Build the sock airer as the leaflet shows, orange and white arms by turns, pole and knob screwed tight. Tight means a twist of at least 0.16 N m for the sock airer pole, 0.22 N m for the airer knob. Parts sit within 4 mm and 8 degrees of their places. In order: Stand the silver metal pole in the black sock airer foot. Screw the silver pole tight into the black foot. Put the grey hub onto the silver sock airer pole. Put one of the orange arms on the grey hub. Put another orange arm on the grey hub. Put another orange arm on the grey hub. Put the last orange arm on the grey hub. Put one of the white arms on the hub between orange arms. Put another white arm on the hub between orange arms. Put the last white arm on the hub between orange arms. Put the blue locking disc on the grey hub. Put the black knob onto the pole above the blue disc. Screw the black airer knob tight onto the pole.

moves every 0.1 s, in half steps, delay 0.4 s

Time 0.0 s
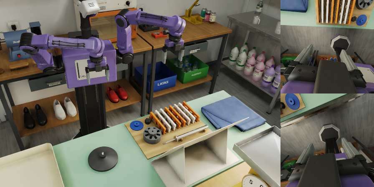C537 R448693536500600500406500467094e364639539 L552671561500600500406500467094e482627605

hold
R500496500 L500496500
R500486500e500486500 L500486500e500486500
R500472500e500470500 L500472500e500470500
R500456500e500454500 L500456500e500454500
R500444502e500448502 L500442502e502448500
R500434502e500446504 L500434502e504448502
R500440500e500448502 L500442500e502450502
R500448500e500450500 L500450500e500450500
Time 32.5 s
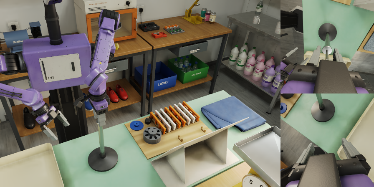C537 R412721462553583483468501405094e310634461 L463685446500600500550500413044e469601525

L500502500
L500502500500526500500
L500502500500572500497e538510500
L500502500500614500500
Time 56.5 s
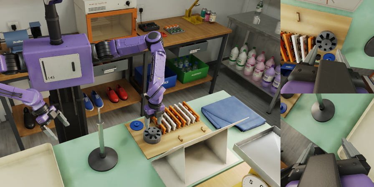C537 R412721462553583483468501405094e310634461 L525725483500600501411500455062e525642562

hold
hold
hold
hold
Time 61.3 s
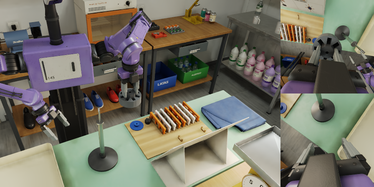C537 R412721462553583483468501405094e310634461 L494660464501600500411501454044e505611548

L472496481
L476498483
L481498486
L485500488
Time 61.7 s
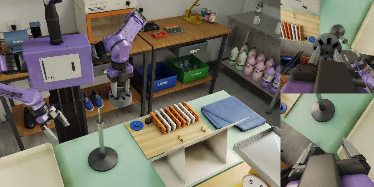C537 R412721462553583483468501405094e310634461 L484655459501600500412501453044e498607542

L491500493
hold
hold
hold
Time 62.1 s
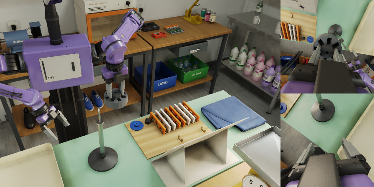C537 R412721462553583483468501405094e310634461 L480655456501600500412501453044e495606538

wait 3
L475500487
L451500474
L435500467e466500460
L439500467e470502462
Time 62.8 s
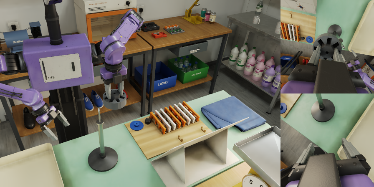C537 R412721462553583483468501405094e310634461 L479655455500600500412500453044e494606537

L451500472
L462500478
L470502485
L475500487
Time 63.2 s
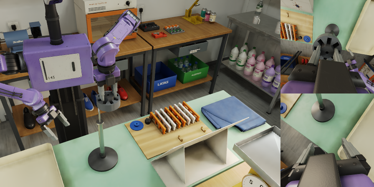C537 R412721462553583483468501405094e310634461 L471655451501600500412501453044e490605533

L483500492
hold
L498502500
L500506500
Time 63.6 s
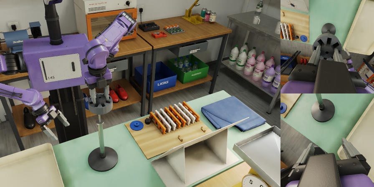C537 R412721462553583483468501405094e310634461 L465656447501600500412501453044e486605528

L502510502
L500512500
L500510500
hold
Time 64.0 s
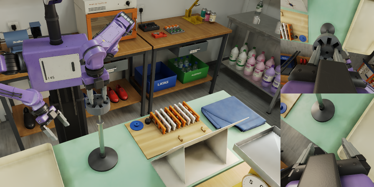C537 R412721462553583483468501405094e310634461 L463656446501600500412501453044e484605527

hold
hold
L500518500
L500540500
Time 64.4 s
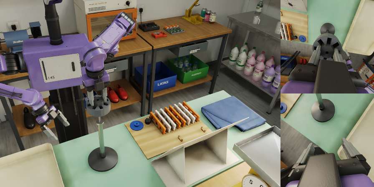C537 R412721462553583483468501405094e310634461 L463658446501600500412501453044e485606527

L500558500
L500560500
L500558500e519516494
L500556500
L500550500
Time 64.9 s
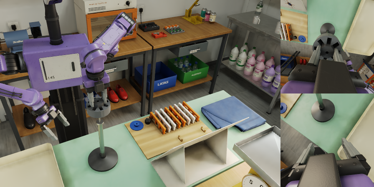C537 R412721462553583483468501405094e310634461 L463661446501600500412501453044e485606527

L500538500
L498522500
L500510500500502500514
hold
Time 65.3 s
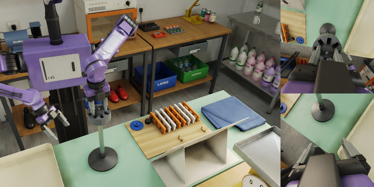C537 R412721462553583483468501405094e310634461 L463672446501600500412501453044e488609526

L500502500
hold
L500492502
L508458505
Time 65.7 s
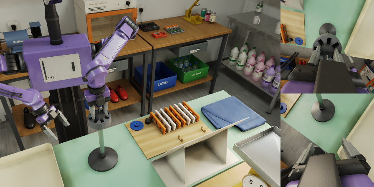C537 R412721462553583483468501405094e310634461 L463676446501600500412501453044e489610525

L521418510
L550394524e511480542
L580396537e526486551
L611428549e548498560
